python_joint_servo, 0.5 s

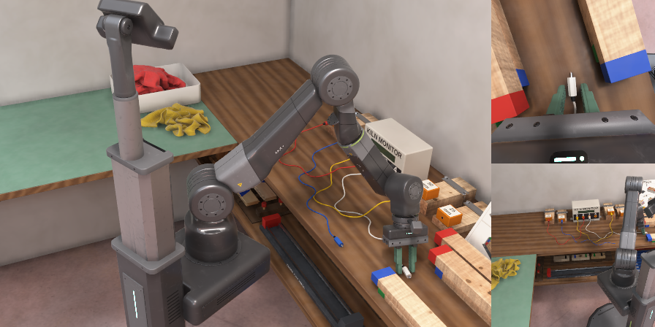R joints 40 53 91 -32 40 113, 374 -430 835, -21 -27 -94, -79 61 0, 27. Torso joints 465. Base. Camera -846 -958 1944, 63 57 -52, 67 -74 0
arm.servo_j([0.689, 0.921, 1.587, -0.560, 0.704, 1.979])
arm.gripper.move(0.027)
torso.move(0.465)
base.move(0.000, 0.000, 0.000)

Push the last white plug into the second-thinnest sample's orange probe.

arm.servo_j([0.689, 0.917, 1.585, -0.555, 0.709, 1.974])
arm.gripper.move(0.000)
